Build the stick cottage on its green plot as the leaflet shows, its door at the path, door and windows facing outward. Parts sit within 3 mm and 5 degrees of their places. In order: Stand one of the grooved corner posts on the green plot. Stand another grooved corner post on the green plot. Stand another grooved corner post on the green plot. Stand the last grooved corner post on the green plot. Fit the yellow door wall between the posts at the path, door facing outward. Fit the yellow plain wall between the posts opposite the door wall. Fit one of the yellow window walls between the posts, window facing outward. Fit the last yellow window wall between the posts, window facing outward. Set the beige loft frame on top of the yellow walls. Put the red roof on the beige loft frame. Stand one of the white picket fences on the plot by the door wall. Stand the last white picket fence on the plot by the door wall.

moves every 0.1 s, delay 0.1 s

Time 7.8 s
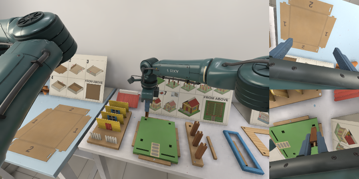C533 R514596352500600499521501598016e561528295 L387563345500600500402500522110e455511313

hold
hold
R500501500
R499503499
R499505499
R500506499
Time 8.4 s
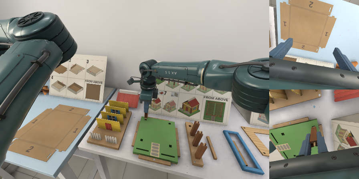C533 R513598352500600499522501598016e561529295 L387563345500600500402500522110e455511313

R500506500
R501506500
R500506500
R500506500
R500504500
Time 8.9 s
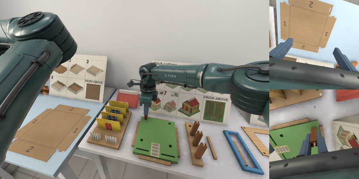C533 R513601352500600499522501598016e561530296 L387563345500600500402500522110e455511313

hold
hold
R500501500500500501515
hold
R500501500500500500500
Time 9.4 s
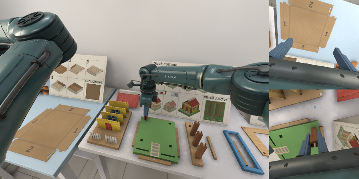C533 R513602352499600499522501598022e561531296 L387563345500600500402500522110e455511313

hold
hold
hold
R500488500
R500476500
R501465499
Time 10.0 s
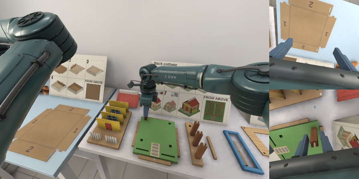C533 R513601351500600499522501598031e561530296 L387563345500600500402500522110e455511313

R504462496
R514469485
R526482473
R536494463
R540502459e552481477
